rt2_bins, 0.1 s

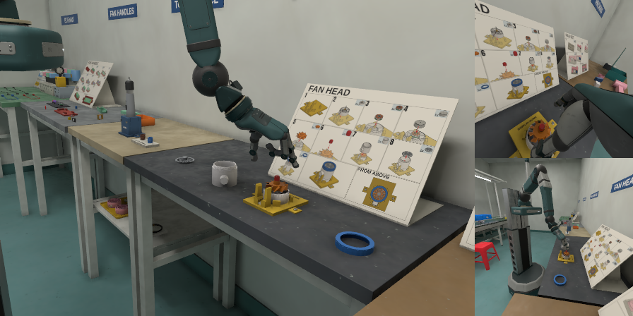R 620 -105 111, 28 29 -92, 75 -66 2, 59, tips 15 -4 124, 15 97 126, 6 44 74. Base. Camera 321 -860 343, 26 93 -27, 97 -26 4

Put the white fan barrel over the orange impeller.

0 126 134 128 121 129 138 106 128 128 128 128 128 128 128 128 128 128 128 128
